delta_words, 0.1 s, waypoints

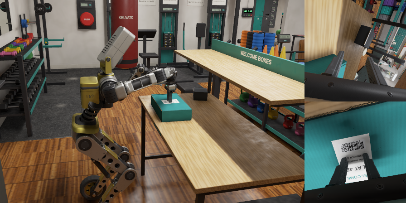R 135 659 1934, 0 100 0, -23 0 97, 35. L 94 594 2192, 82 53 20, 52 -85 13, 50. Base. Camera 750, 1 33 94, 100 -2 0

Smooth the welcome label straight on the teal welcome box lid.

R right 15 down 2 away 3 ccw 1 open 1 L right 0 tipaway 0
